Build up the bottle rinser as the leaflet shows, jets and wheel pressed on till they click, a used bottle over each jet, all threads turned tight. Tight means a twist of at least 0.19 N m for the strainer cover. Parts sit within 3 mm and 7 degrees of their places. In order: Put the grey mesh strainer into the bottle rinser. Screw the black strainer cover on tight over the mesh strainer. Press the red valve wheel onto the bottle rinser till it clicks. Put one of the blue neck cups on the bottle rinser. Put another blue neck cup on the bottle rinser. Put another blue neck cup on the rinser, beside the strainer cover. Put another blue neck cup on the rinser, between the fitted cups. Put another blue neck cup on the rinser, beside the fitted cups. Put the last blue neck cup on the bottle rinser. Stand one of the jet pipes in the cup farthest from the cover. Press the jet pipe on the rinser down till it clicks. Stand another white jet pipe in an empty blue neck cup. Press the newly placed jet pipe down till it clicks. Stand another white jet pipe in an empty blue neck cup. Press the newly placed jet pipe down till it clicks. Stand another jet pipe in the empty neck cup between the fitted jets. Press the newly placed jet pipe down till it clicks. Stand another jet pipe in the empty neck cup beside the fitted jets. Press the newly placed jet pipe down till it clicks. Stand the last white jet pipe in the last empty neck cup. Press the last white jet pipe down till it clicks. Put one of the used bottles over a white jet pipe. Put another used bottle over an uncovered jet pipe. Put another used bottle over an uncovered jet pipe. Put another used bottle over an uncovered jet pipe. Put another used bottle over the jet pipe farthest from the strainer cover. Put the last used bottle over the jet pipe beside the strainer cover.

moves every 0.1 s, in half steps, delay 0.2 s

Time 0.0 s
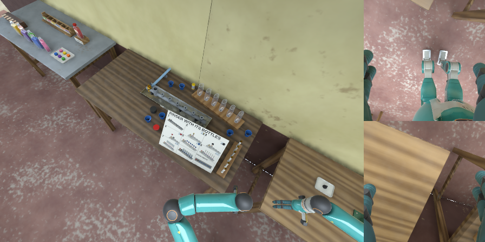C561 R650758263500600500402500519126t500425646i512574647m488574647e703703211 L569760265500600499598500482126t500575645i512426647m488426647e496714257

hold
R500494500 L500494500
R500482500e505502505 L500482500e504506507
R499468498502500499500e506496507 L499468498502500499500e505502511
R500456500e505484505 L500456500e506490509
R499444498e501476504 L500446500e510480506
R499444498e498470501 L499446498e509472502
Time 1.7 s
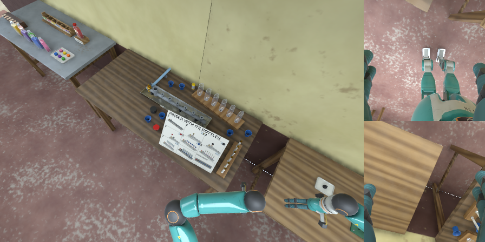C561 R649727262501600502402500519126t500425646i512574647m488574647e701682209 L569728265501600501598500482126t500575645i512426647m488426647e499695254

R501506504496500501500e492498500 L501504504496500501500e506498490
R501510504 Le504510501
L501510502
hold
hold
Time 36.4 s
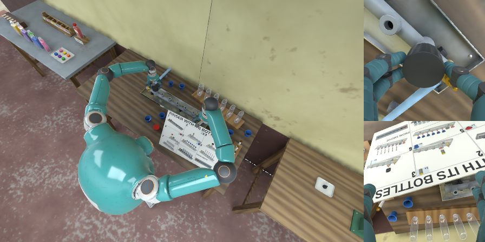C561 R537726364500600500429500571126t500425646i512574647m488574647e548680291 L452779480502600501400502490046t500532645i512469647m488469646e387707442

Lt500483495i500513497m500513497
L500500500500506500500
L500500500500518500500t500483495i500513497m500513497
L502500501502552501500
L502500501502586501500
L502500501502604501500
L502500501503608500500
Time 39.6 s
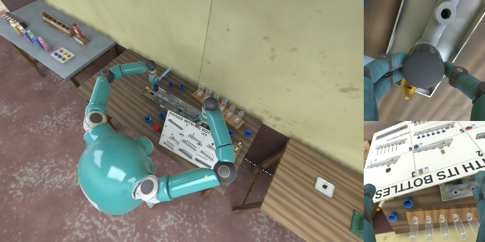C561 R537726364500600500429500571126t500425646i512574647m488574647e548680291 L452780479501600501459502409044t500531645i512470646m488470646e387711442

L500500500500534500500t500501500i500499500m500499500
L500500500500506500500t500502500i500498500m500498500
L500500500500486500500t500503500i500497500m500497500
L500500500498448499500i500497500m500497500
L500500500498412499500t500502500e502492501
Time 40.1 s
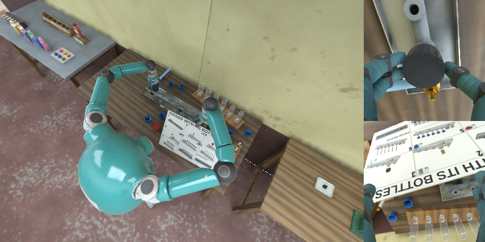C561 R537726364500600500429500571126t500425646i512574647m488574647e548680291 L452780479502600501426502432048t500533645i512468646m488468646e387711442

L500500500497396500500i500498500
L501498498497392500500t500501500i500498500
L501500498498392499500t500501500
L502500501498392499500
L500500503498392499500
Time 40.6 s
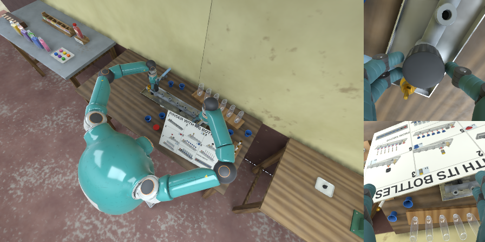C561 R537726364500600500429500571126t500425646i512574647m488574647e548680291 L452780479501600501501501400053t500536645i512465646m488466646e387710442

L502500501497392500500
L501500498498394499500
L500500500498392499500
L499500502497392497500
L502500501497392497500e503492500
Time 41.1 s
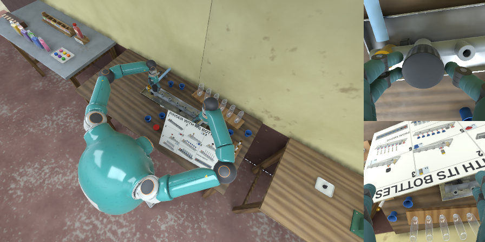C561 R537726364500600500429500571126t500425646i512574647m488574647e548680291 L452780479501600501584500445054t500536645i512465646m488466646e387710442

L500500500497392500500
L500498503497392500500
L499502502497392500500
L499500502498392499500
L500500500498392499500
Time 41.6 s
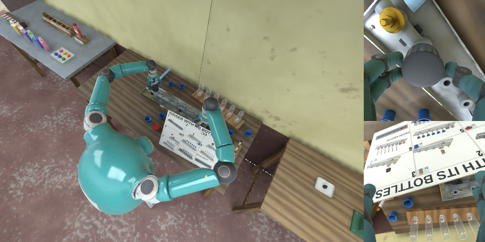C561 R537726364500600500429500571126t500425646i512574647m488574647e548680291 L452780480502600501591498541054t500536645i512465646m488465646e388709442

L500500500498392499500
L500500500497392500500
L499500502497392500500
L497500500498392499500
L498500499498394499500
